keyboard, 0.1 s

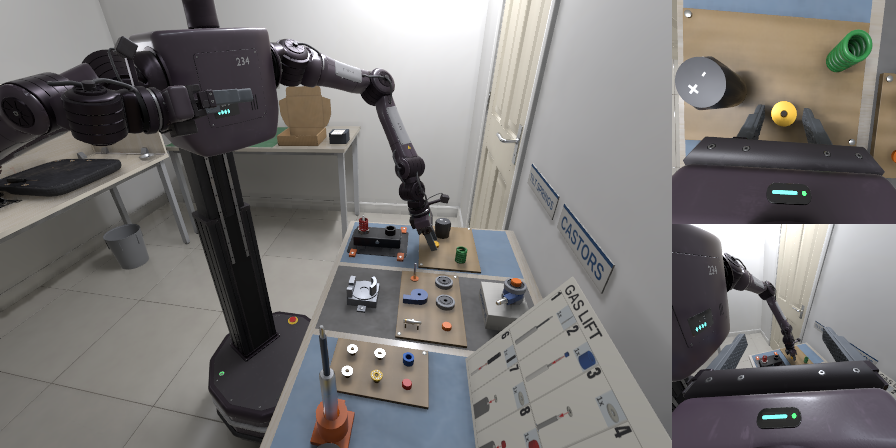R -204 89 632, 67 7 74, 73 -23 -64, 110. L 300 638 962, 38 92 -10, -26 1 -97, 54. Base. Camera 658, -3 49 87, 100 6 0

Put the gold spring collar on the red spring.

L> f1 x40
